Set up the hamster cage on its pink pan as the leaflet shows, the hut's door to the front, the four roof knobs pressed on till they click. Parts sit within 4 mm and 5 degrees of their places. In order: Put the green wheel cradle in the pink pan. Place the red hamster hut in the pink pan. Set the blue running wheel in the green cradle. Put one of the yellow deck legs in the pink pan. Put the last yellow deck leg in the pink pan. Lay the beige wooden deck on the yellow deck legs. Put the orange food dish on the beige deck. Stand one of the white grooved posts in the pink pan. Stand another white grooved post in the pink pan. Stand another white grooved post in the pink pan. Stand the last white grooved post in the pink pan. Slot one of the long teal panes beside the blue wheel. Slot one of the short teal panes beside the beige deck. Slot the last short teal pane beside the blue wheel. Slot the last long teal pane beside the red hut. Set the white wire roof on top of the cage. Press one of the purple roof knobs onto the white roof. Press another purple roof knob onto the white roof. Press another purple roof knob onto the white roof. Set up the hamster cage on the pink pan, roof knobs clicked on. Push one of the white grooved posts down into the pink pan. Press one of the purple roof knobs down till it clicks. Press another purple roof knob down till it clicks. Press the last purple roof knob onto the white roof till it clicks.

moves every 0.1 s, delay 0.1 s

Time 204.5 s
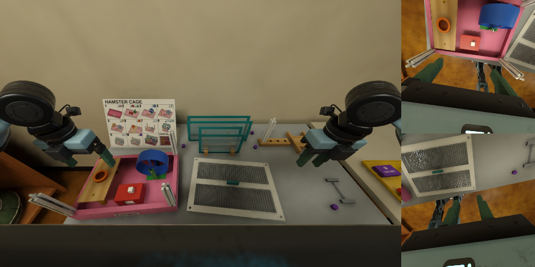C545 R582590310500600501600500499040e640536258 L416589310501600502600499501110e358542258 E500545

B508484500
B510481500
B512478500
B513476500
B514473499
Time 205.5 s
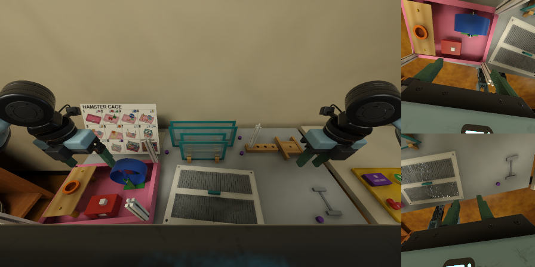C545 R581590310500600501600500499040e641536259 L415589310501600502600499501110e359542258 E500545

B519463500
B519462499
B520461499
B520462500
B519462500
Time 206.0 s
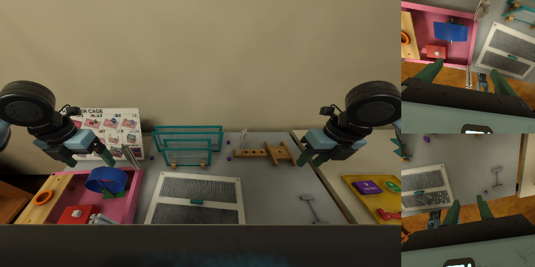C545 R581590310500600501600500499040e641536259 L415589310501600502600499501110e359542258 E500545

B519463500
B519464500
R500500500 B518466500
B516468499
B515470499
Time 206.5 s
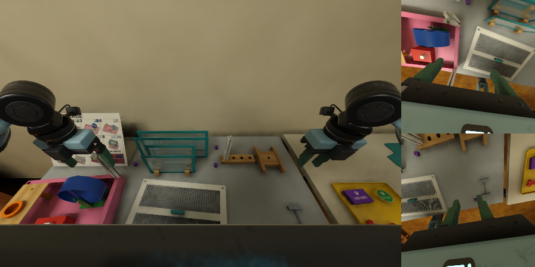C545 R581590310500600501600500499040e641536259 L415589310501600502600499501110e359542258 E500545

B514472500
B513474500
B512477500
B510480500
B508484500
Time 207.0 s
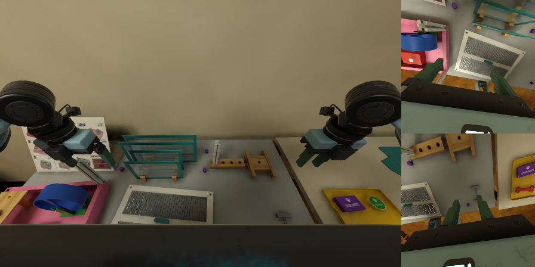C545 R581590310500600501600500499040e640536258 L415589310501600502600499501110e358542258 E500545

B507487500
B505491500
B503494500
hold
hold
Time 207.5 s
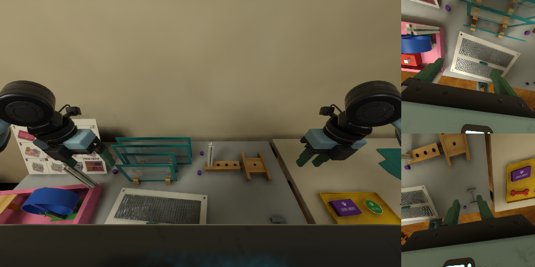C545 R581590310500600501600500499040e639536258 L415589309501600502600499501110e357542257 E500545

hold
L507501503500503500460
L517503508500508500460
L528504513500513500460
L535505516500516500460
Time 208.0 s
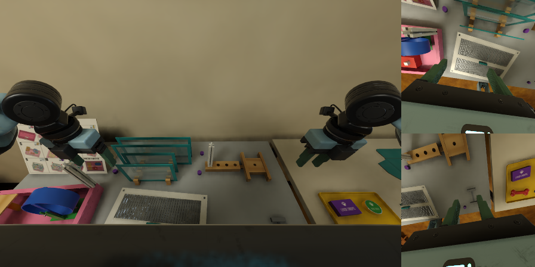C545 R581590310500600501600500499040e639536258 L420590312501600502600499493079e360542265 E500545

L539505518500517500463
L540506518500518500500
L540506518500519500500e529498537
L540506519501519500500e531497535
L540505519501518500500
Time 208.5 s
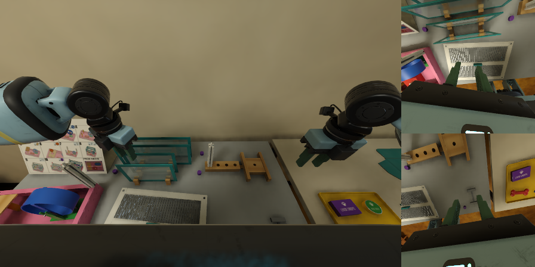C545 R581590310500600501600500499040e639536258 L442593322501600501591499459035e375541286 E500545

L540507518500518500500
L541505519501519500500
L540506518501518500500
L540506518500518500500
L540506518500518500500e538500521
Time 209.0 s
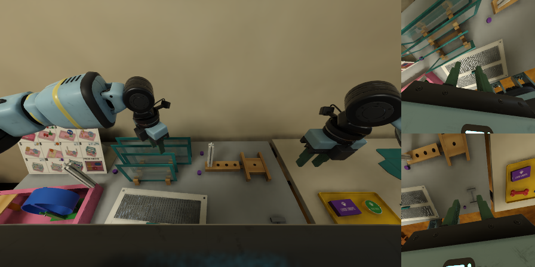C545 R581590310500600501600500499040e639536258 L465596332501600501572500431035e395543302 E500545

L541506519500519499500
L541505519501519499500
L541505519501518500500
L540506518501518500500
L540506518501518499500
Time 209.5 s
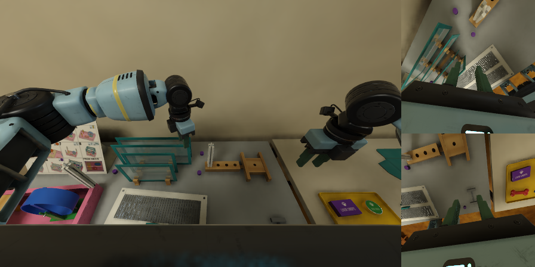C545 R581590310500600501600500499040e639536258 L487599342501600501543501410035e418545310 E500545

L541506519500518499500e545501506
L541506519500519500500
L538507518501518500500
L528513513501516499500
L516517508501513499500
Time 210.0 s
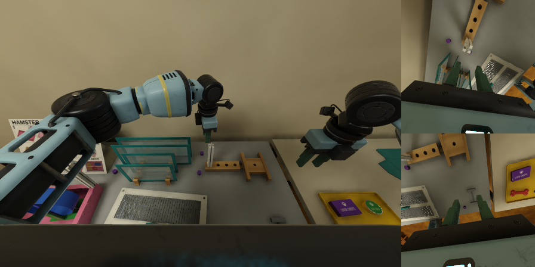C545 R581590310500600501600500499040e639536258 L508603351501600501510500400035e442547312 E500545

L506518504501508500500
L501514501501503500500
L501508500
hold
L500500500500500500500
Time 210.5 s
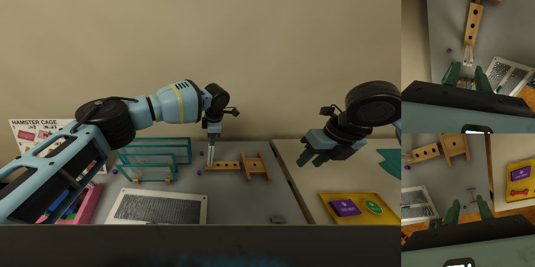C545 R581590310500600501600500499040e639536258 L511610353501600501500501400035e445551311 E500545

hold
L499502500
L500511499500499500500
L500522499500497500500
L500532499
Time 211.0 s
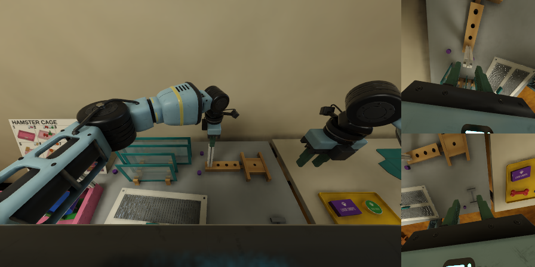C545 R581590310500600501600500499040e639536258 L511615353501600501501501400035e445553311 E500545

L500535500e505516497
L500529500e505512497
L500519500
L500511499
L500503500
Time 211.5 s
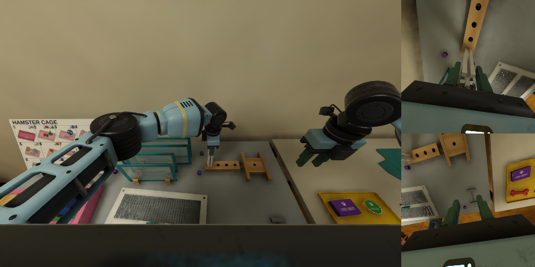C545 R581590310500600501600500499040e639536258 L511628353501600501502501400035e447560310 E500545

hold
L500500500500500500465
hold
hold
hold
hold
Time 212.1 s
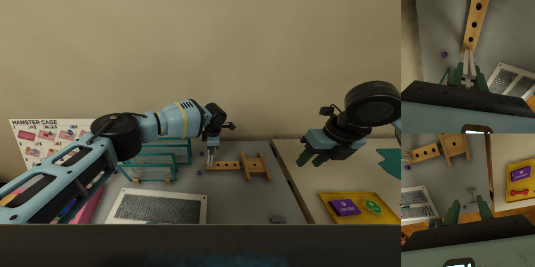C545 R581590310500600501600500499040e639536258 L511628353501600501502501400024e447560310 E500545

hold
L500492500
L500483500
L500470500
L499461500
L499455500
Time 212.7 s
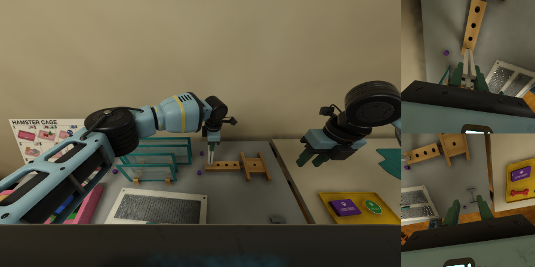C545 R581590310500600501600500499040e639536258 L511616353501600502502502400024e445554311 E500545

L500452500e497472502
L500450500e499471501
L500450500e500473500
L500452500e501475499
L500456500e503477498
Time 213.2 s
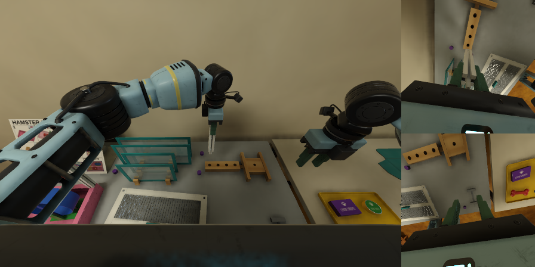C545 R581590310500600501600500499040e639536258 L511590352501600501502501400024e444539311 E500545

L500465500e503481498
L500476500
L500489500
hold
L500500500
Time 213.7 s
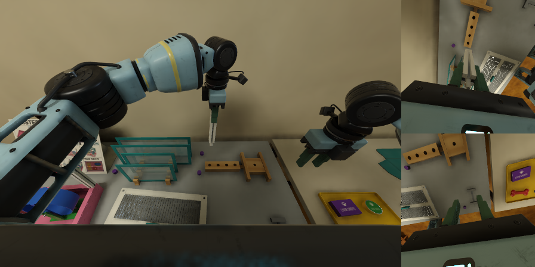C545 R581590310500600501600500499040e639536258 L511578352501600501502501400024e445533310 E500545

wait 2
B499503500
B498508500
B496514500
B494520501
B492525501
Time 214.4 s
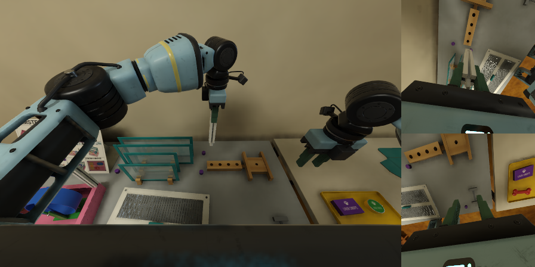C545 R581590310500600501600500499040e639536258 L511578352501600501502501400024e445533310 E500545

B491529501
B490532501
B490534501
B490535501
B489535501
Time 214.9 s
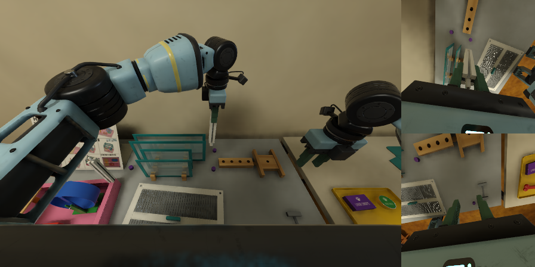C545 R582590310500600501600500499040e639536258 L511578352501600501502501400024e445533310 E500545

B489534501
B490532501
B491529501
B492526501
B494522501
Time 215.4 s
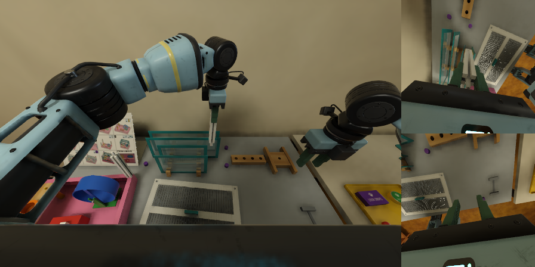C545 R582590310500600501600500499040e639536258 L511578352502600501502501400024e446533311 E500545

B495516501
L501500500 B497510500
B499505500
hold
hold
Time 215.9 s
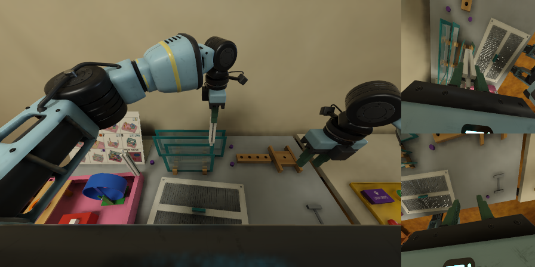C545 R582590310500600501600500499040e639536258 L511578352501600501502501400024e445534311 E500545

hold
hold
hold
hold
hold
L496492500
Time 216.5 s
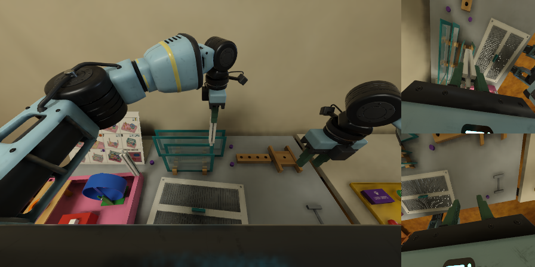C545 R581590310500600501600500499040e639536258 L511578352501600501502501400024e445533310 E500545

L488485501
L472488503
L457497504
L448502505499499500500
L447503505e454501497
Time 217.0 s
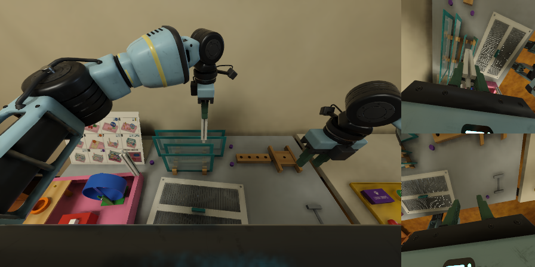C545 R581590310500600501600500499040e639536258 L497574353502600502502502400024e429533311 E500545

L447504504e455501494
L448503504e457503492
L447503504e459504489
L447505504500499501500e462504488
L447503505e464503486
